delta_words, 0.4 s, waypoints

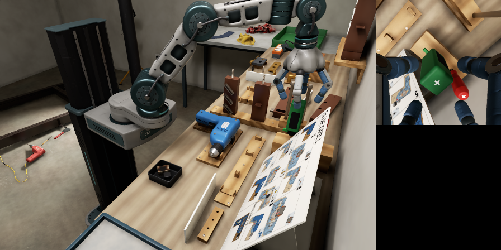R 345 379 723, 11 99 -3, 86 -11 -50, 80, tips 0 -50 157, 49 0 157, 0 49 157, -49 0 158. Base. Camera 624, -2 55 83, 100 3 0

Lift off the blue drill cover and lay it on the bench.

R left 27 up 14 away 11 tipaway 0 open 1t500499500i501500501m500501500r500500500 B500500500
